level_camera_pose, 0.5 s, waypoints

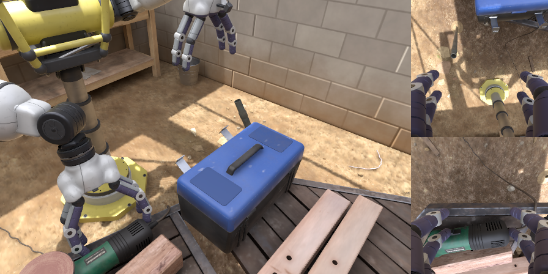R -261 702 468, 23 95 -22, 83 -8 56, 155, tips 29 -90 235, 29 90 234, -29 91 234, -29 -91 234. L 3 392 1003, 0 100 0, -74 0 -67, 202, tips 29 117 235, 29 -117 235, -29 -117 235, -29 117 235. Camera 749, 0 62 79, 100 -1 0
R435676367523595478583492556155t500500500i500500500m500500500r500500500 L501598501500600500426500433202t500500500i500500500m500500500r500500500

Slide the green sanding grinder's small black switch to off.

R435675367523595478583492556155i500500501m500491501r500510501
